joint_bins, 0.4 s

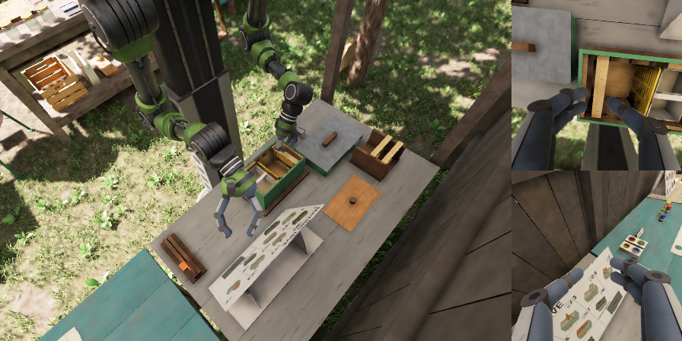R joints -1 -20 138 0 -54 114, 490 -295 406, 58 -58 -57, -70 -71 0, 37, tips 0 -28 145, 12 27 147, -12 27 147. L joints -17 -29 122 33 -80 108, 276 108 182, 1 7 -100, 6 -100 -7, 27, tips 0 23 145, 12 -21 146, -12 -21 146. Torso joints 831. Base. Camera 740 -409 1090, -43 32 -84, 68 73 -6

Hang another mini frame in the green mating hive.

128 128 128 128 128 128 76 128 128 128 128 128 128 128 128 128 161 140 126 122 135 146 58 128 128 128 128 128 128 128 128 128 128 128 128 128
